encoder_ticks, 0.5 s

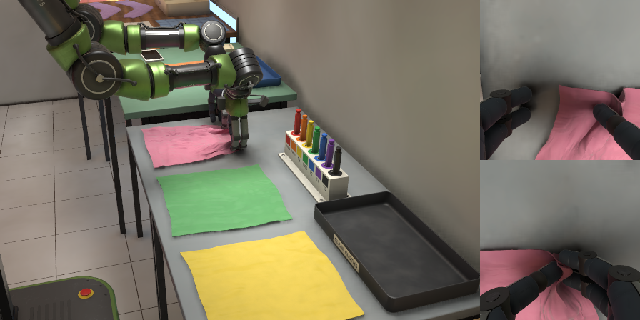R joints -9 21 68 39 -83 96, 590 -75 16, 0 -1 -100, -1 -100 1, 0, tips 0 -6 142, 12 7 145, -12 8 145. L joints -9 21 68 39 -84 96, 590 76 17, 0 1 -100, 0 -100 -1, 62, tips 0 42 145, 12 -36 146, -12 -37 146. Torso joints 680. Base. Camera 216 -1310 634, 26 85 -46, 95 -30 0
1949,2290,2818,2490,1101,3144,0,0,-6,142,12,7,145,-12,8,145,1949,2289,2821,2490,1096,3139,62,0,42,145,12,-36,146,-12,-37,146,680,0,0,2048

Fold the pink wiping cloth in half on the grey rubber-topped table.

1958,2286,2825,2491,1093,3139,0,0,0,140,12,2,143,-12,2,143,1954,2288,2832,2495,1083,3142,49,0,34,146,12,-32,146,-12,-33,147,680,0,0,2048
